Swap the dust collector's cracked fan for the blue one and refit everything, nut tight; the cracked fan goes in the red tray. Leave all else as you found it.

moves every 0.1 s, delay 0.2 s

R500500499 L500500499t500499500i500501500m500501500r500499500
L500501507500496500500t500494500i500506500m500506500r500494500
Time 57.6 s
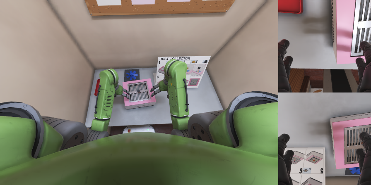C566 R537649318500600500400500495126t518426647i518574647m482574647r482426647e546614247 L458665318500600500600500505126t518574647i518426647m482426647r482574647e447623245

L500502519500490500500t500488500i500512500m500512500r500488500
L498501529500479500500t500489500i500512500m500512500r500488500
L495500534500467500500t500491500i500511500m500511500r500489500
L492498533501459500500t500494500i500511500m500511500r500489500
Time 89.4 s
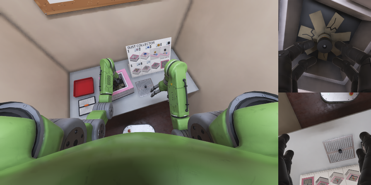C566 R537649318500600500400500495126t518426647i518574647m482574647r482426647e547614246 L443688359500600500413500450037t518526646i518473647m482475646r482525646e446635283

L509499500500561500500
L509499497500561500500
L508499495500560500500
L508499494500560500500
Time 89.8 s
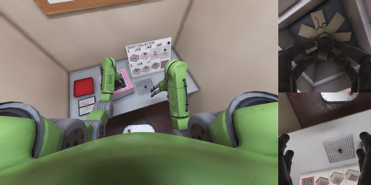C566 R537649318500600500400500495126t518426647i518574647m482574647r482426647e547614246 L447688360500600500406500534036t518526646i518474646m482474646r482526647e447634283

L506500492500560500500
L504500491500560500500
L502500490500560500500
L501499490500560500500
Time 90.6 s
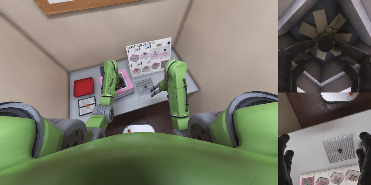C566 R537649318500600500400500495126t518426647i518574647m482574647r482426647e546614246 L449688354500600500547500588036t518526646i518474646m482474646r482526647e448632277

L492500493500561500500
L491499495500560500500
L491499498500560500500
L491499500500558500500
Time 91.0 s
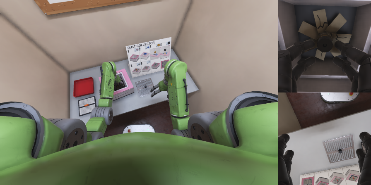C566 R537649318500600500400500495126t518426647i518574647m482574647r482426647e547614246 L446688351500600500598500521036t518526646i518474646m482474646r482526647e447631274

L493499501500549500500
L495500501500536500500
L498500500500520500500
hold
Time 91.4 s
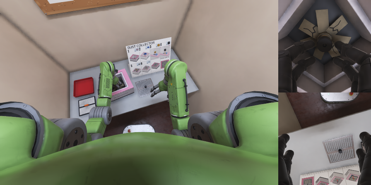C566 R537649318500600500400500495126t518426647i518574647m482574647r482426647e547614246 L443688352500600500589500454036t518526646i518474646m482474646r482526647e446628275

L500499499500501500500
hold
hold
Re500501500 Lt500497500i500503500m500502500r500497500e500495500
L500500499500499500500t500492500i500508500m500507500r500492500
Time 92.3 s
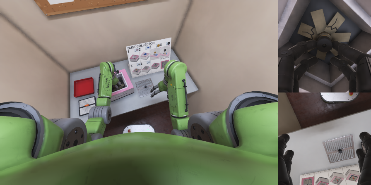C566 R537650318500600500400500495126t518426647i518574647m482574647r482426647e547615247 L443689352500600500587500450024t518519647i518479648m482482646r482517647e446628275

L502499498500485500500t500483492i500526488m500521490r500478489
L504499498500473500500m500517492r500483492
L507498498500458500500t500481493i500527489m500512495r500488495
L509498498500447500500i500526489
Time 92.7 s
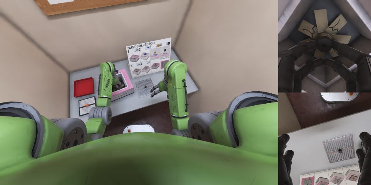C566 R537650318500600500400500495126t518426647i518574647m482574647r482426647e547615246 L444689351500600500595500470022t518519646i518481646m482493641r482505641e446629274

L509498500500441500500
L508498502500439500500i500527488
L508499504500439500500
L507499505500440500500
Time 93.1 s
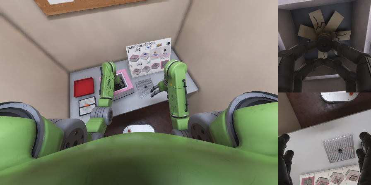C566 R537650318500600500400500495126t518426647i518574647m482574647r482426647e546615246 L448689352500600500588500548022t518518646i518481646m482493642r482505641e447631275

L505499506500440500500
L503499507500439500500
L501499507500439500500
L499499507500440500500
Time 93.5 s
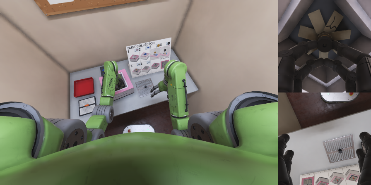C566 R537650318500600500400500495126t518426647i518574647m482574647r482426647e547615246 L450689355500600500521500598022t518518647i518481646m482493642r482505641e448632278

L497499507500440500500
L496499506500439500500
L494499505500439500500
L493499503500439500500
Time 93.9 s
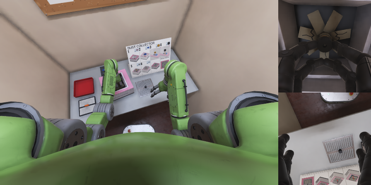C566 R537650317500600500400500495126t518426647i518574647m482574647r482426647e547615246 L449689358500600500440500580022t518519647i518481646m482493642r482505641e448633281

L492499502499440500500
L491499500499440500500
L491499498500439500500
L491499496500439500500
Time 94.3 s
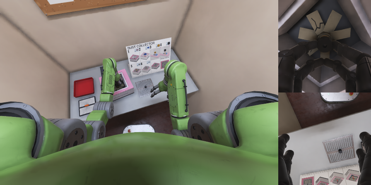C566 R537650317500600500400500495126t518426647i518574647m482574647r482426647e547615246 L446689360500600500400500507022t518519647i518481646m482493642r482505641e447634283

L492499494500439500500
L493499492500440500500
L495499491500440500500
L496499490500440499500
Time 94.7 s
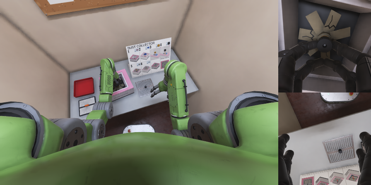C566 R537650317500600500400500495126t518426647i518574647m482574647r482426647e547615246 L442689359500600500430500428022t518518647i518481646m482493642r482505641e446636282

L499499489500439499500
L500499490500441500500
L502499491500451500500
L502499493500464500500
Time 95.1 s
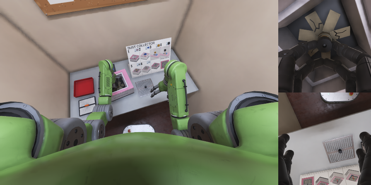C566 R537650318500600500400500495126t518426647i518574647m482574647r482426647e547615246 L441689355500600500509500400021t518518647i518481646m482493642r482505641e446638279

L502499496500480500500
hold
hold
hold
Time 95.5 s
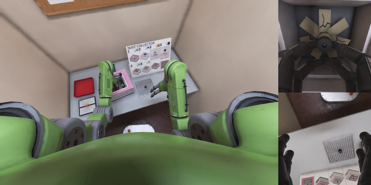C566 R537650318500600500400500495126t518426647i518574647m482574647r482426647e547615246 L441689354500600500542500409021t518518647i518481646m482493642r482505641e446639278

Lt500490496i499514495m500506497r500494497
L500499499500502500500t500499500i500501500m500501500r500499500
L500499500500505500500t500501500i500499500m500499500r500501500
L500499501500508500500t500502500i500499500m500499500r500502500
L500499502500517500500t500502500i500499500m500498500r500502500
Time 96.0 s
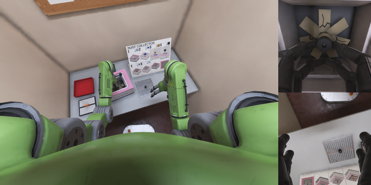C566 R537650318500600500400500495126t518426647i518574647m482574647r482426647e547615246 L441689354500600500539500408025t518519647i518479647m482492642r482506642e446638278

L499499503500528500500t500502500i500498500m500497500r500502500
L499500505500542500500t500506499i500493499m500489502r500513502
L500500507500553500500i500495499m500487503r500515503
L502499508501559500500t500503500i500498500m500488504r500514504
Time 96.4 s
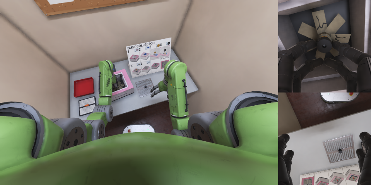C566 R537650318500600500400500495126t518426647i518574647m482574647r482426647e547615246 L441689355500600500501500400031t518523647i518476647m482488643r482510642e445637279

L504499507500560500500m500492502r500509502
L506499506500560500500m500495501r500505501
L507499505500560500500r500503501
L508499503500560500500r500502501
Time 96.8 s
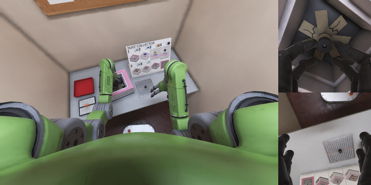C566 R537650318500600500400500495126t518426647i518574647m482574647r482426647e547615246 L442689359500600500426500433036t518526647i518474647m482476646r482524646e446635282

L509499501500560500500
L510499499500560500500
L509499497500560500500
L508499496500561500500
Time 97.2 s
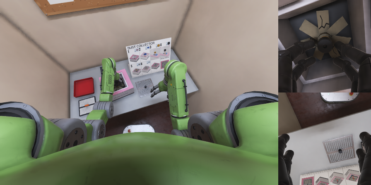C566 R537650318500600500400500495126t518426647i518574647m482574647r482426647e547615246 L446689360500600500401500512036t518526647i518474647m482475646r482526647e447634283

L507499494500561499500
L506500492500560499500
L505499491501560500500
L503500490500560500500
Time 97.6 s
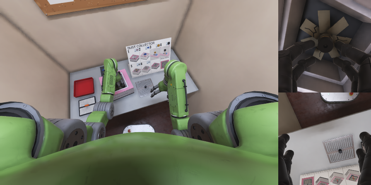C566 R537650318500600500400500495126t518426647i518574647m482574647r482426647e546615246 L449689358500600500445500584036t518526647i518474647m482475646r482526647e448633281

L501500490500560500500
L498500490500560500500
L497499491500560500500
L495499492500560500500
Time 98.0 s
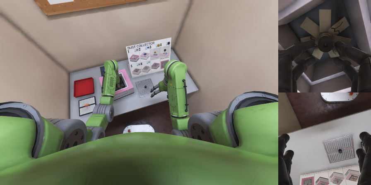C566 R537650318500600500400500495126t518426647i518574647m482574647r482426647e546615246 L450689354500600500527500596036t518526647i518474647m482475646r482526647e448633277

L494499493500561500500
L492500494500561500500
L491500495500560500500
L491499497500560500500
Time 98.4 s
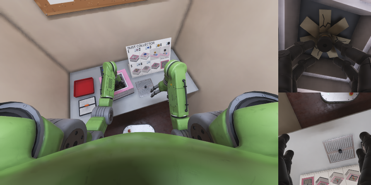C566 R537650318500600500400500495126t518426647i518574647m482574647r482426647e547615247 L447689352500600500591500542036t518526647i518474647m482475646r482526647e447631275

L491499499500558500500
L493499501500549500500
L495500501500537500500
L497500501500520500500
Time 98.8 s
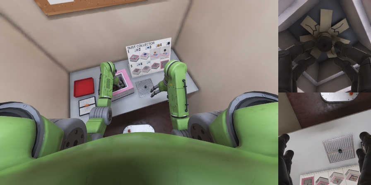C566 R537650318500600500400500495126t518426647i518574647m482574647r482426647e547615247 L444689352500600500593500464036t518526647i518474647m482475646r482526647e446629275

L499500499500507500500
L500499499
hold
Lt500497500i500503500m500502501r500497500
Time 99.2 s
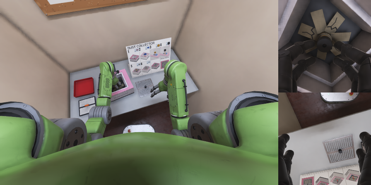C566 R537650318500600500400500495126t518426647i518574647m482574647r482426647e547615246 L443689352500600500585500447036t518526647i518474647m482475646r482526647e446628275

Lt500491500i500509500m500507501r500492500
L500499499500499500500t500488500i500512500m500511500r500488500
L500499499500497500500t500497499i500505499m500505499r500495499
L501500499500496500500t500493497i500513495m500511496r500489496
L501500499500496500500t501486492i500522489m500518491r500482491
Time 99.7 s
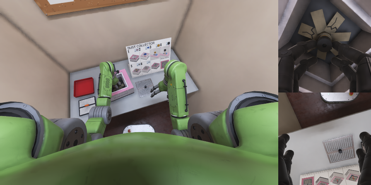C566 R537650318500600500400500495126t518426647i518574647m482574647r482426647e547615247 L443689352500600500586500448024t518519648i518479648m482482647r482518647e446628275

L501499498500494500500t501482492i500526488m500521490r500480490
L503499498500485500500m500514493r500486493
L505499498501473500500t500481492i500527488m500512495r500489495
L507498498501459500500m500511495
